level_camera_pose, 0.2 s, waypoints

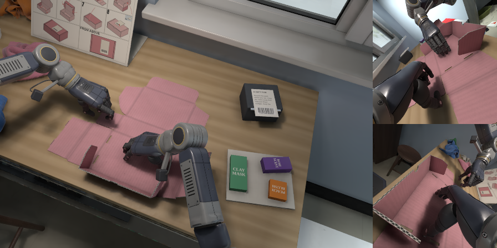R -62 792 400, -2 100 2, -94 -3 35, 96, tips 15 -11 122, 21 106 124, 4 106 125, -13 107 121, -28 104 102. L -212 775 547, 18 98 -6, -93 19 32, 25, tips 16 -20 108, 16 -75 110, 6 -44 74, -10 -41 65, -21 -39 59. Base. Camera 807, 7 82 57, 100 -8 0
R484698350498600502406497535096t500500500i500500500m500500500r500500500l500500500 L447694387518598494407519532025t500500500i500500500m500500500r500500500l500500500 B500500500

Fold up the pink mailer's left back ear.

R484701350501600500406501535088t501504501m497499502r500499501 L448702390519598494407520532029t500504499i500498498r500500501l500500501
